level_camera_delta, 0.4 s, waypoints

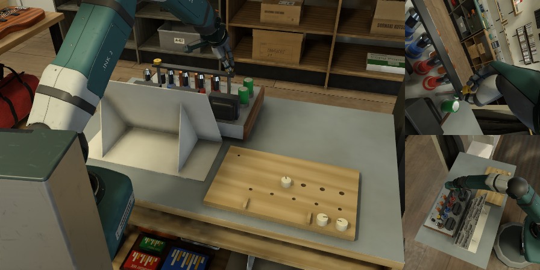R 68 563 1152, 36 93 3, 9 -6 99, 17, tips 14 31 124, 24 65 125, 6 61 125. Base. Camera 767, -2 59 81, 100 3 0

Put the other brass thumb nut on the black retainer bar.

R500505500500500500485t501501499i500499499m500500499 B500500500
